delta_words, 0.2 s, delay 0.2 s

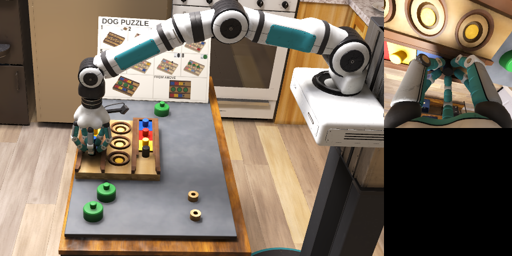R -217 959 1343, 0 100 0, -54 0 -84, 29, tips 0 -23 146, 22 -7 146, 13 18 146, -13 18 146, -22 -7 146. Base. Camera 1033, 5 54 84, 100 -9 0

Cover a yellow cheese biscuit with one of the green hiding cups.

R right 2 up 23 near 10 open 1t500499501i500500500m501501500r500500500l500500500 B500500500
